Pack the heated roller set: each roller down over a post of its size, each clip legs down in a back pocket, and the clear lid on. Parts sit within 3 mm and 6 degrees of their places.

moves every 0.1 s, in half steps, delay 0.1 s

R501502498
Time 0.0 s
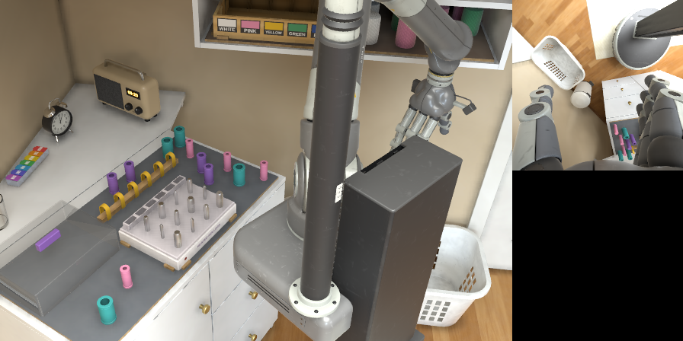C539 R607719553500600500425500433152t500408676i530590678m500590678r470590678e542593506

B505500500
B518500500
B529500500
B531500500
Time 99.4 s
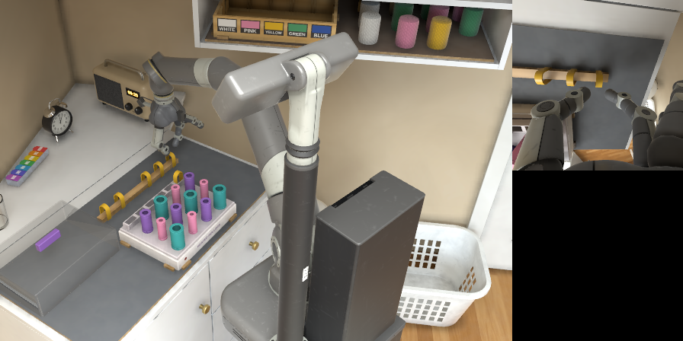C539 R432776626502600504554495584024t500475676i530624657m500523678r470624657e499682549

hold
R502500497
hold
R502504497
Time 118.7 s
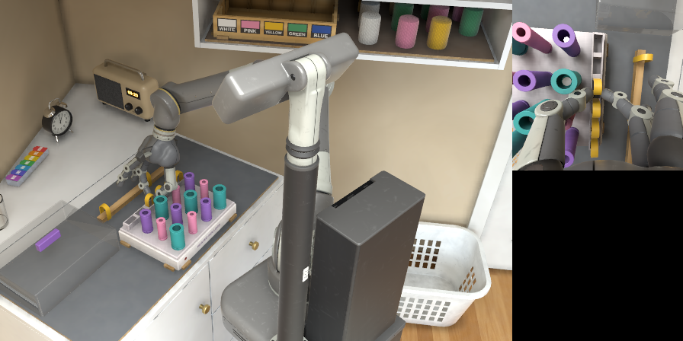C539 R426773565477595478417493556013t500480675i530595676m500517678r470596676e531673546

R501496498
R501482498i500513493m500502500r500513493
R498466499502502501500i500517491r500517490
R482460497503518500500i500517490m500502500r500516490
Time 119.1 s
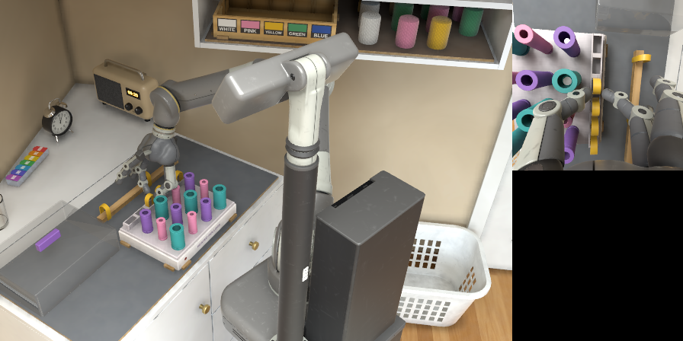C539 R426769565477595478418493556016t500479675i530605671m500518678r470606671e532671545

R464466495505536496500t500496500i500515489m500505500r500514490e456482489
R450484493507552490500i500513490m500504500r500513490e438478483
R448502493508566489500i500510492e421476476
R449510495508572489500e412480471
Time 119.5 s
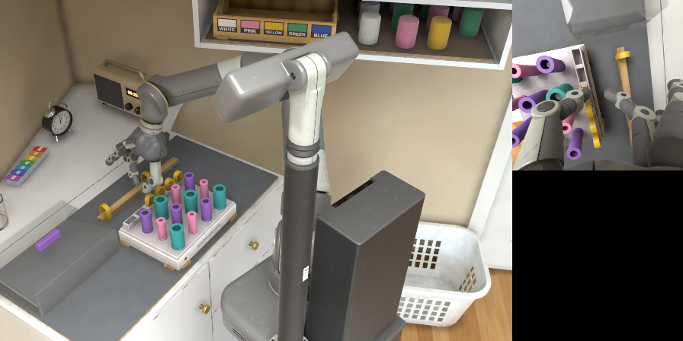C539 R416766565477597492444494583023t500475675i530622659m500522678r470622659e522663538

R450514493507574488500r500502498e404490475
R451518496505574486500e397504481
R451520496504574485500r500501499e395518487
R451522496501572486500e395532494
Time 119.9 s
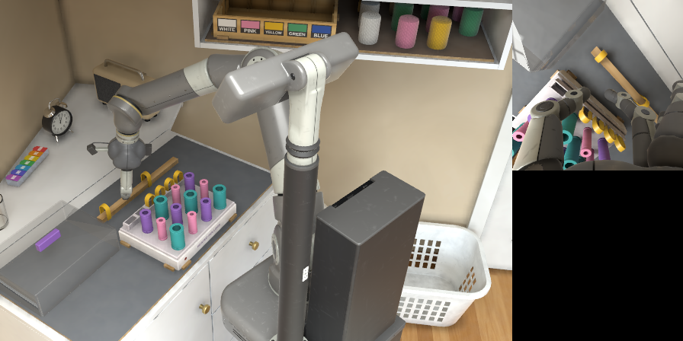C539 R406769565486599504491495599024t500475675i530624657m500523678r470624658e508660533

R451522496501572486500e396544500
R454524498500566487500
R458526496498558489500
R464528498498540493500
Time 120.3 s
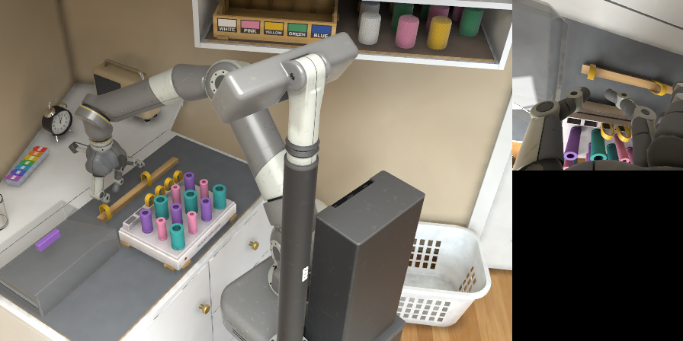C539 R395774565501600506547495588024t500475675i530624657m500523678r470625657e484668530

R470528497498522496500
R484518498
R495506496502502501500
hold
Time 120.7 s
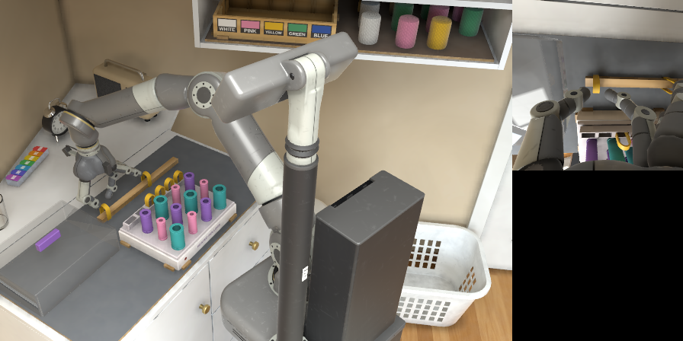C539 R390778565503600505556494583024t500475675i530624657m500523678r470625657e478673530

hold
R504508498
R504514498
R504518498
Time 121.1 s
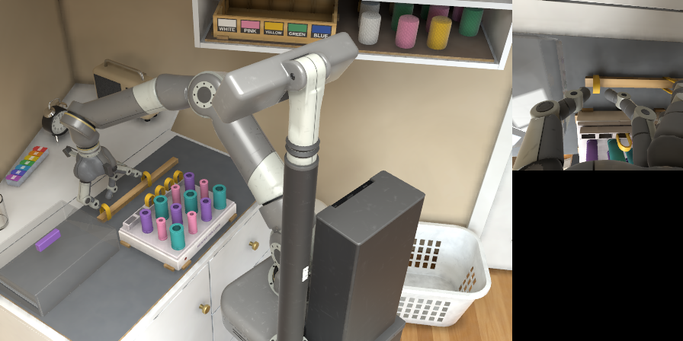C539 R390779565503600505555494583024t500475675i530624657m500523678r470625657e478673531

R502520497t500503500m500496500
R502518497t500510500m500495500
R501512498
Rt500504500m500495500
